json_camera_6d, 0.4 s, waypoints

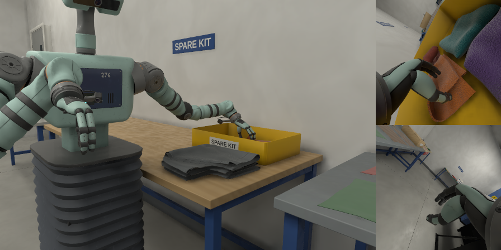R -198 44 533, 17 98 -10, 51 -18 -84, 37, tips 13 14 104, 17 64 105, 3 64 105. L 309 78 1431, 25 95 15, -62 4 78, 53, tips 13 -7 104, 18 -72 105, 3 -72 105. Base. Camera 349, 0 -99 -16
{"right": {"position": [-0.198, 0.044, 0.533], "rotation": [0.841, -0.092, 0.534, 0.513, -0.179, -0.839], "gripper": 0.037, "thumb": [0.013, 0.014, 0.104], "index": [0.017, 0.064, 0.105], "middle": [0.003, 0.064, 0.105]}, "left": {"position": [0.309, 0.078, 1.431], "rotation": [-0.739, 0.294, -0.606, -0.623, 0.042, 0.781], "gripper": 0.053, "thumb": [0.013, -0.007, 0.104], "index": [0.018, -0.072, 0.105], "middle": [0.003, -0.072, 0.105]}, "base": [0.000, 0.000, 0.000]}

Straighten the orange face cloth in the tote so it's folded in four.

{"right": {"position": [-0.198, 0.044, 0.533], "rotation": [0.841, -0.092, 0.534, 0.513, -0.179, -0.839], "gripper": 0.037, "thumb": [0.013, 0.015, 0.104], "index": [0.017, 0.064, 0.105], "middle": [0.003, 0.064, 0.105]}, "left": {"position": [0.308, 0.076, 1.433], "rotation": [-0.737, 0.301, -0.605, -0.621, 0.050, 0.782], "gripper": 0.040, "thumb": [0.013, -0.016, 0.104], "index": [0.018, -0.063, 0.105], "middle": [0.003, -0.064, 0.105]}, "base": [0.000, 0.000, 0.000]}
